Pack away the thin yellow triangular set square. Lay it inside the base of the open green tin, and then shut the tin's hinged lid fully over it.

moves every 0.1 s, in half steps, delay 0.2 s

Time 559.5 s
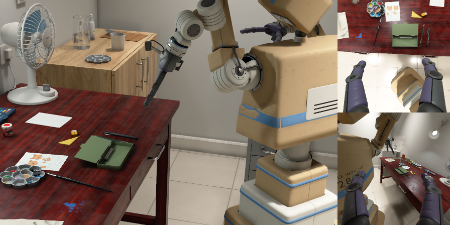C522 R589614746433507426426490566126t500426646i500574647e672648781 L491631624458590508515498599126t500575646i500426647e536555671

R501498498 L501498498
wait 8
L498498499t500499500i500501500
L485502510504494500500t500488500i500512500
L465506524506486501500i500512500
L440510540511478501500t500489500i500511500
L424516553514472503500t500493500i500511500e474526533
L415524560516470504500t500494500i500511500e478526531
L414530561518470505500t500495500i500511500e471534534
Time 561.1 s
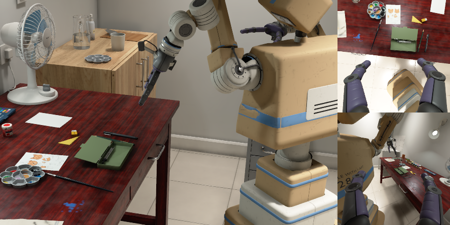C522 R589614746433507426426490567126t500426646i500574647e672647781 L484632629457590507506494600108t500563646i500438647e532558674

L418536559519470504500t500494500i500511500e463538532
L419542557519470504500t500493500i500511496e467534525
L423546555518474505500t500492499i500511492e468534523
L426550552518474505500t500492500i500512486e463542525
L428556549517476503500t500492497i500510487
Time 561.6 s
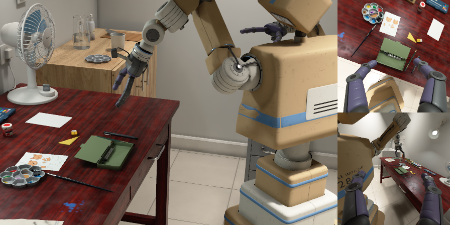C522 R589614746433507426426490567126t500426646i500574647e672648781 L462641645453588508479480596082t500553646i500454646e524566681

L431560548517476503500t500492494i500504493
L435564546516478504500t500492491i500502496
L438566543516480504500t500493491e460568526
L443568539515480502500t500496494
L447570536515482502500t500497496
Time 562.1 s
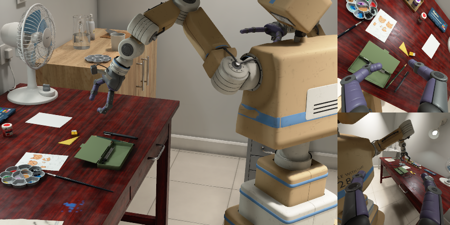C522 R589614746433507426426490567126t500426646i500574647e672648781 L443656658450586510460467585056t500540641i500468632e513579687

L453566533514484503500t500498496
L458562529512486502500t500497496
L469550522511490501500t500498501i500505499
L478536515506492501500t500500501i500500501
L489518507503496502500t500499500i500502500
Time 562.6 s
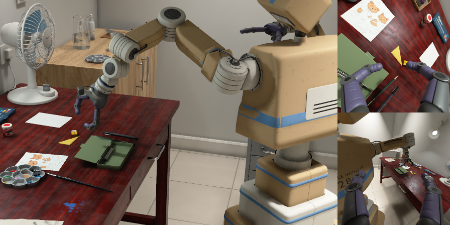C522 R589614745433507426426490567126t500426646i500574647e672648781 L430674668448584512448457573049t500534632i500468630e505594690

L496506502t500499497i500498501
Li500498500
L501498498
hold
hold
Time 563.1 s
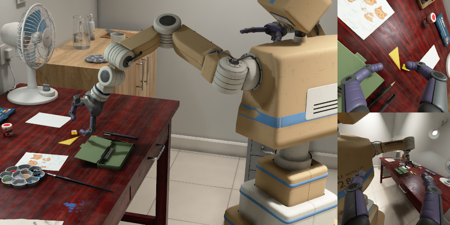C522 R589614745433507426426490566126t500426646i500574647e672648781 L426680670447584514446454570046t500532631i500469631e502598691

hold
hold
L504494498
hold
L504494498
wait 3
L501496498
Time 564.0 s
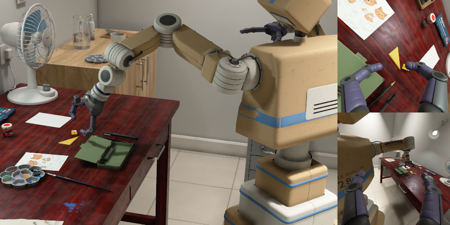C522 R589614745433507426426490566126t500426646i500574647e672648781 L426680670447584514446454570047t500532630i500468631e503598691

R504504498e499506502 L501494498e502500501
R503514499e501514503 Le504504500
R503522499e501522503 Le506508501
R501526498e500528504 Le506512501
R501532498e500534504 Le506514501
R503536499e500538504 Le508516502
R503538499e498542503 Le508518502
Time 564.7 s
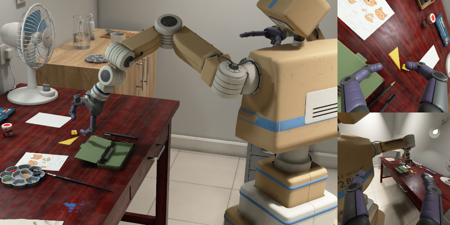C522 R589619746433507426426490566126t500426646i500574647e672652781 L426679670447584513446454570047t500532630i500468631e503599690

R504536498e497542505 Le506518501
R502534497e499540506 Le507518500
R502532497e500536504 Le506518501
R504526498e500530504 L503498499e506516501
R504518498e501520503 Le503512502
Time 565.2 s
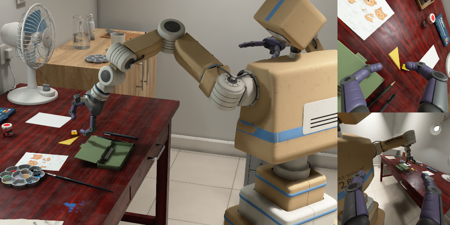C522 R589629746433507426426490567126t500426646i500574647e672663782 L426679670447584513446454570047t500532630i500468631e505603690

R501512498e501512503
R501504498 L501498498
hold
hold
hold
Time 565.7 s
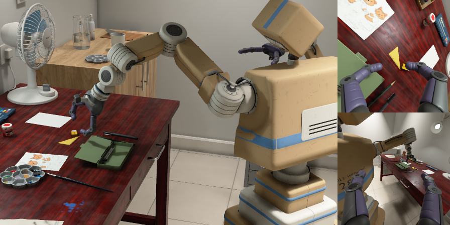C522 R589634745433507426426490566126t500426646i500574647e673668783 L426679670447584514446454570047t500532630i500468631e506606690

L497504501497498494500
L491510504495498485500
L483518506493500475500
L477526508491500467500
L474530508489498464500
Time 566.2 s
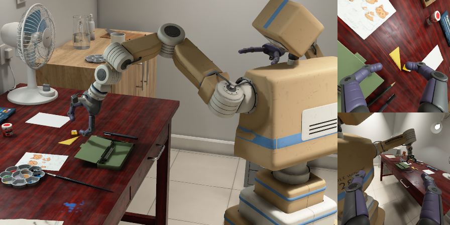C522 R589634746433507426426490566126t500426646i500574647e673668783 L425681671453587511442460571047t500532630i500468631e504606689

L476530509488498465500
L478528510489500466500
L480530511489500466500e420556383
L478526506492500474500e431572387
L476518502493500484500e458574425
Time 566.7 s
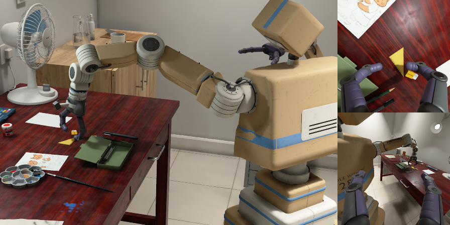C522 R589634746433507426426490567126t500426646i500574647e673668783 L419690673484599501433488573047t500532630i500468631e489613673

L488520500497498489500e479554467
L501522503e492528498
L503520502e497516505
R504498498 L504514500500502500500e499510506
L504510500
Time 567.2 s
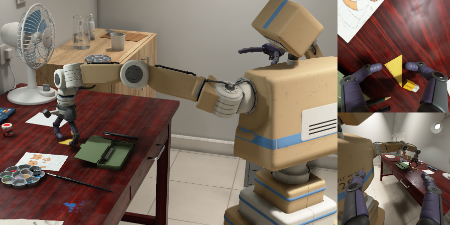C522 R588634745433507426426490566126t500426646i500574647e673668783 L416698674496600496431500572047t500532630i500468631e478626657

hold
hold
L507506500i500501502
L511506501
Li500500503
L508504502t500500502
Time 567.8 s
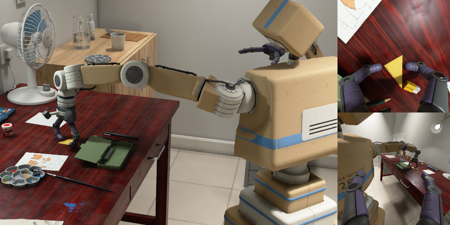C522 R589634745433507426426490566126t500426646i500574647e673668783 L416698674496600496431500572047t500532629i500468629e478627657

hold
Li500498503
Lt500494501i500504502
Li500504501
Lt500494500
Li500504501
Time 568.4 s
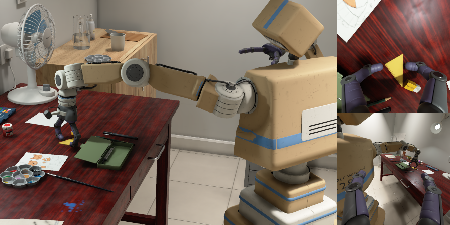C522 R589634745433507426426490566126t500426646i500574647e673668783 L417698674496600496431500573044t500531630i500470630e479626657

Lt500497500i500504501
Li500504501
Lt500503501i500504501
Lt500501500i500502500
Lt500499500i500504500
hold
Lt500498500i500504500
hold
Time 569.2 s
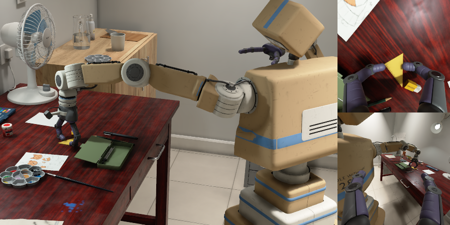C522 R589634745433507426426490566126t500426646i500574647e673668783 L417698674496600496431500573034t500525629i500475629e479626658

hold
L503498499
L503490499
L503480499
L504472500t500497499i500504499
L510468499501500503500
L514466496500500507500
L521470491500498512500
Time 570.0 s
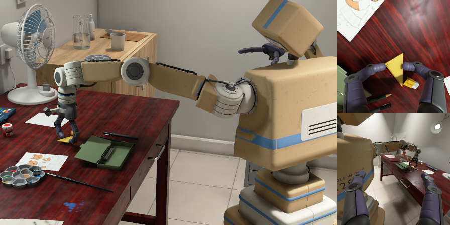C522 R588634745433507426426490566126t500426646i500574647e673668783 L417695674496600497431500573034t500525630i500475630e479624657

L531470486504494516500
L540466479507488520500
L542462475509486521500
L545466470509484521500
L551468467510482522500
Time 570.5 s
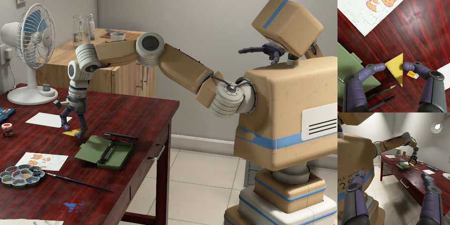C522 R589634745433507426426490566126t500426646i500574647e673668783 L422687671482598500428487569034t500525630i500475630e489610671

L558472464509482521500
L563476462509480517500
L567482460509478512500
L568488458509478508500
L569492456508476502500
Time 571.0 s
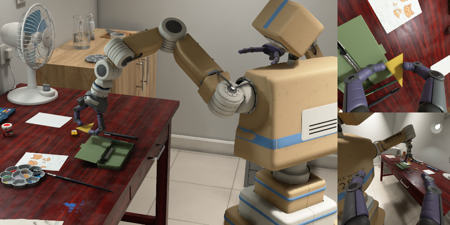C522 R589634745433507426426490566126t500426646i500574647e673668783 L436680663464593504423467554034t500525630i500475630e505601685

L571498456508476498500
L571504456507476495500
L570506457507476492500
L568510458505476487500
L559512462503480486500
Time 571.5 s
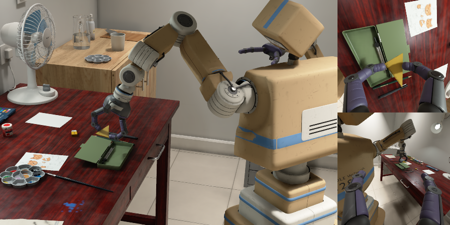C522 R589634745433507426426490566126t500426646i500574647e673668783 L453679652461592504414462534034t500525630i500475630e512596687

L547510470502484488500
L534506478501488491500
L520504486500492493500
L508502493
hold
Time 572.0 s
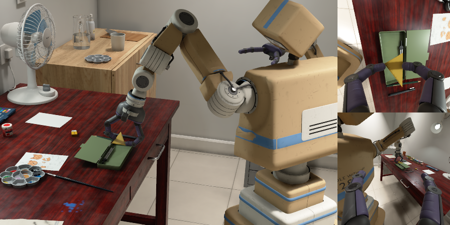C522 R589634745433507426426490566126t500426646i500574647e673668783 L466682644469595501407470520034t500525630i500475630e513594686

hold
hold
L498502499496500495500
L493510500491498488500
L486518501484498479500t500497500i500505498
L481524501480498475500
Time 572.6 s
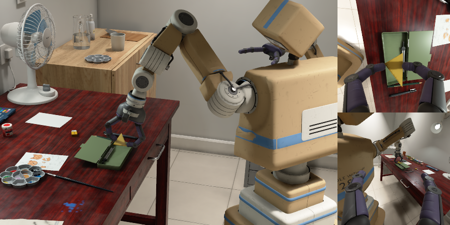C522 R589634745433507426426490566126t500426646i500574647e673668783 L466683644471596499406472519034t500525630i500475630e512595686

L481528501480498475500
L483530502482498476500
L490530501488498484500
L497526501495498493500
L501518498
